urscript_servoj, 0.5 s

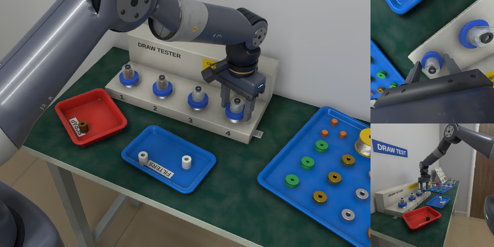R joints 18 67 50 0 63 -5, 641 -193 63, 1 0 -100, 23 97 0, 59. Torso joints 537. Base. Camera -19 -460 722, 60 37 -71, 53 -85 0
servoj([0.3216, 1.1654, 0.8684, -0.0004, 1.1006, -0.0909])
rq_move(118)
set_torso([0.537])
set_base([0.000, 0.000, 0.0000])

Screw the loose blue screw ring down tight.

servoj([0.3223, 1.1675, 0.8650, 0.0007, 1.1019, -1.2877])
set_base([0.000, 0.000, -0.0002])
